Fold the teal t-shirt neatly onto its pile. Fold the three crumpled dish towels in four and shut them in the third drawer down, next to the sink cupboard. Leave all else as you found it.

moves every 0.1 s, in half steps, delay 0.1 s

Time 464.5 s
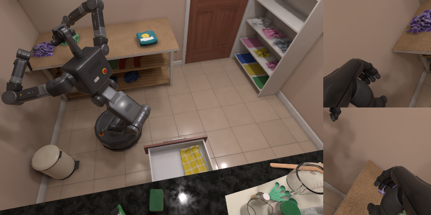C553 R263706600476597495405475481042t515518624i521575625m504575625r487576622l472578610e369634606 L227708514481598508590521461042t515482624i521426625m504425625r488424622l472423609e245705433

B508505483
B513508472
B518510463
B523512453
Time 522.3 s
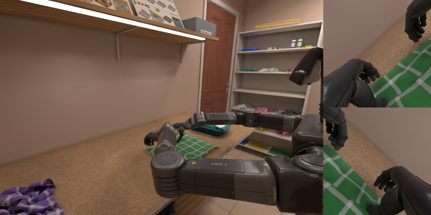C514 R522612488475595517421470554042t515518625i521575625m504575625r487575622l473577610e633573471 L492612457484595526550530419047t515484625i521422625m504422625r488422622l472420610e507572346

R509482498496506493500t500501499i500501500m500501500r500497500l500498500 L503482490491494495500t500499500i500501500m500501500r500503500l500502500
R512474495494506492500t500505499i500498500m500499500r500498500l500497500 L507476490491494495500t500495500i500503500m500502500r500504500l500504500
R517480492494506492500t500501500m500498500r500500499l500499500 L510482486493494494500t499499500m500502500r500501500l500501500
R519492491496506493500i500496500m500496500r500500499 L513492485493494494500t500498500i500502500m500501500r500503500l500504500
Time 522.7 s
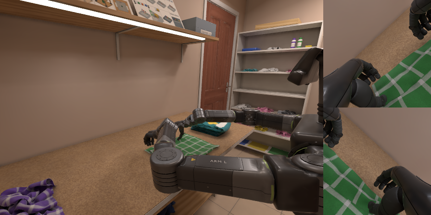C514 R524610488481597514422476558037t515522624i521574625m504575625r487571622l473573609e632570471 L492609456486597520554524419040t515480625i521425625m504424625r488427622l472424610e507570347

R521500493495506495500t500502500i500499500m500499500r500498500l500499500 L511500484493494496500t500494499i500504500m500503500r500502500
R521502493493504494500t500500501i500499500m500499500r500499501e505490504 L511502484493496496500t500497500i500504500m500505500
R521502492493504494500t500503500i500496500m500496500r500496501l500496500 L511502482493496496500t500496500i500505500m500505500r500503500l500504500
R521500492496504493500t500503500r500497500 L512500481493496496500i500504500m500505500r500503500
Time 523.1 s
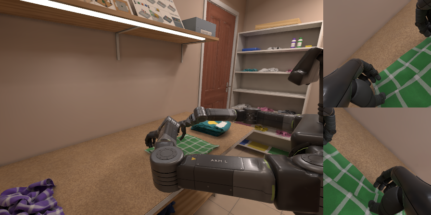C514 R528609486487599510424483562032t515524624i521571625m504572625r487569622l473571609e633569472 L494609452490599514559517421030t515474624i521430625m504429625r488430622l472428610e507568346

R521502492496504493500t500504500i500496500m500496500r500496500l500496500 L512502481493496494500t500497500i500505500m500505500r500505500l500505500
R521500492493504494500t500504500i500496500m500496500 L511502482493496494500t500497500m500505500
R516504494495504495500t499500500i500501500m500501500 L510506486495496496500t500497499i500502499m500501499
R509512498t500506499i500497500m500499500 L506510493t500491498i500505499m500502499e500498500
